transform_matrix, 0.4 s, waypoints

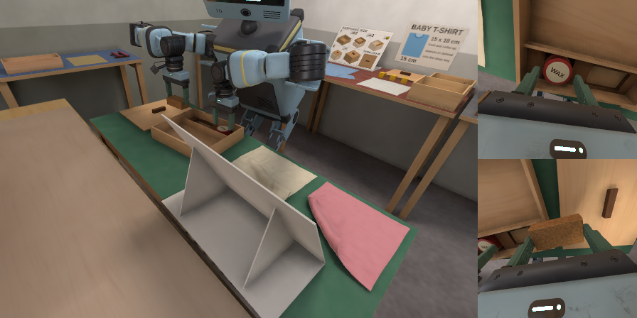R 406 -168 888, 1 0 -100, -1 -100 0, 92. L 381 63 838, 0 0 -100, 0 -100 0, 66. Base. Camera 1051 608 1286, -67 -46 -58, -59 80 5
right matrix: 1.000 -0.012 0.005 0.406 -0.012 -1.000 0.000 -0.168 0.005 0.000 -1.000 0.888; gripper: 0.092
left matrix: 1.000 0.005 -0.003 0.381 0.005 -1.000 0.000 0.063 -0.003 0.000 -1.000 0.838; gripper: 0.066
base: 0.000 0.000 0.000

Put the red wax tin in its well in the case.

right matrix: 1.000 -0.012 0.005 0.389 -0.012 -1.000 0.002 -0.093 0.005 -0.002 -1.000 0.885; gripper: 0.088
left matrix: 0.980 0.198 -0.001 0.390 0.198 -0.980 -0.001 0.085 -0.001 0.001 -1.000 0.882; gripper: 0.056
